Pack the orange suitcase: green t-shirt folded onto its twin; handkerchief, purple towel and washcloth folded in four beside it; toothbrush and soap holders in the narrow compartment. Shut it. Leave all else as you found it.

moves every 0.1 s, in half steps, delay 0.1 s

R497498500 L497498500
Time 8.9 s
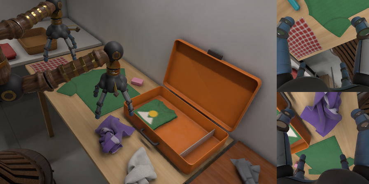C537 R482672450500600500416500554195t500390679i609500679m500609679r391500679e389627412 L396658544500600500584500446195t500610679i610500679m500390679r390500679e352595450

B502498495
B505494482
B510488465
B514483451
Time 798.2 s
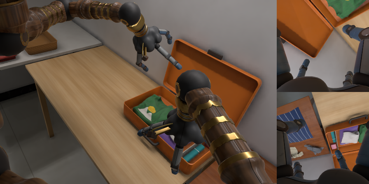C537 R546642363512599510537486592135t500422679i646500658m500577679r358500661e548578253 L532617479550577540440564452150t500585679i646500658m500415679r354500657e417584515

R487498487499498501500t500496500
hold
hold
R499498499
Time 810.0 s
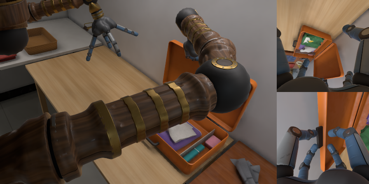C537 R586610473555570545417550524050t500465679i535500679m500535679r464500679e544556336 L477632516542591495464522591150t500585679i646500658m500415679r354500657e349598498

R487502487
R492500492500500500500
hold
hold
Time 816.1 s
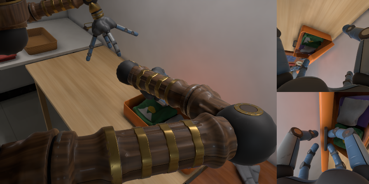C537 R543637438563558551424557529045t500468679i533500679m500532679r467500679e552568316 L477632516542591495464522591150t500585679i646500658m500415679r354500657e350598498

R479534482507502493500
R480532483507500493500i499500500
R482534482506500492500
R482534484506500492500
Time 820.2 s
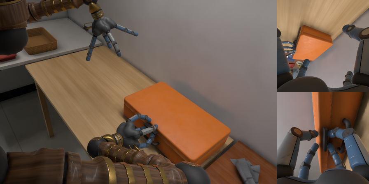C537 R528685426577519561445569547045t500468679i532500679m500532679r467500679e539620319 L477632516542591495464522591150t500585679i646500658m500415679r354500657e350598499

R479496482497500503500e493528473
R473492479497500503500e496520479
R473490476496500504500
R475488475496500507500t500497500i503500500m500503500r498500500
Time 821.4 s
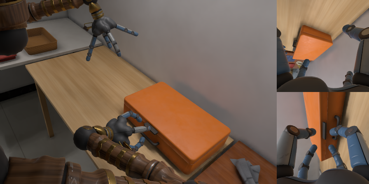C537 R516675413570544557431563535063t500458679i542500679m500541679r458500679e543619307 L477632516542591495464522591150t500585679i646500658m500415679r354500657e350598499

R491466483490500513500t500493500i507500500m500507500r493500500
R493466484490500513500t500498500i502500500m500502500r498500500
R493466484487500513500t500494500i506500500m500507500r494500500
R493464484487500513500t500499500i502500500m500502500r498500500
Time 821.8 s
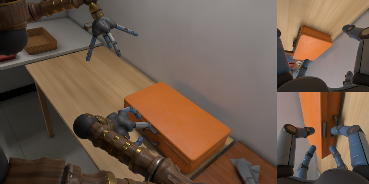C537 R514668409564556552425558530073t500453679i547500679m500546679r454500679e545616303 L477632516542591495464522591150t500585679i646500658m500415679r354500657e350598499

R496462484489500514500t500493500i507500500m500507500r493500500e510478493
R499460484489502514500t500498500i502500500m500502500r498500500e510476496
R500462486490502513500t500494500i506500500m500507500r493500500
R501466487492500511500t500499500i502500500m500502500r498500500
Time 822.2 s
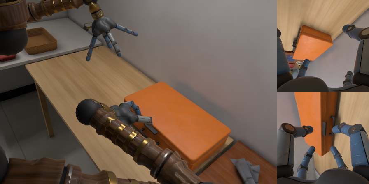C537 R513660406558567546419552525084t500448679i552500679m500551679r449500679e547611302 L477632516542591495464522591150t500585679i646500658m500415679r354500657e350598499

R500470489492500511500t500494500i507500500m500507500r493500500
R500472492492500508500t500498500i502500500m500501500r499500500
R501478493494500506500t500494500i506500500m500506500r494500500
R500484494496500504500t500490500i510500500m500510500r490500500
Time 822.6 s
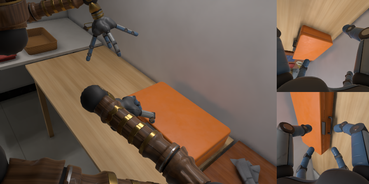C537 R513653404552575542415547522094t500443679i557500679m500557679r443500679e548608300 L477632516542591495464522591150t500585679i646500658m500415679r354500657e350598499

Rt500485500i515500500m500515500r485500500
R500496497t500486499i515500499m500515499r485500499
hold
Rt500496500m500505500
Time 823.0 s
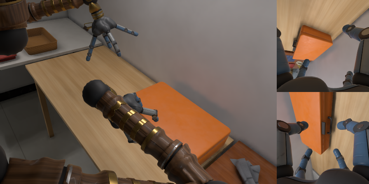C537 R513652403550577540414546521121t500429679i570500679m500570679r430500679e548607300 L477632516542591495464522591150t500585679i646500658m500415679r354500657e350598499

hold
hold
R499500499
hold
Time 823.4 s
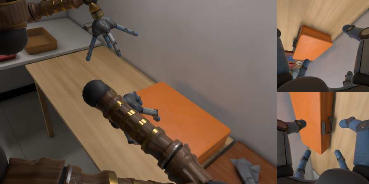C537 R513651403550577540414546521130t500425679i575500679m500575679r425500679e549607300 L477632516542591495464522591150t500585679i646500658m500415679r354500657e350598499

hold
hold
hold
hold
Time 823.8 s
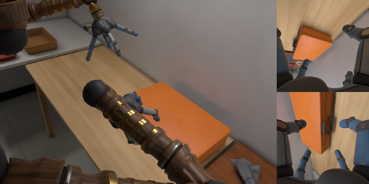C537 R513652404550577540414546521130t500425679i575500679m500575679r425500679e548607300 L477632516542591495464522591150t500585679i646500658m500415679r354500657e350598499

done
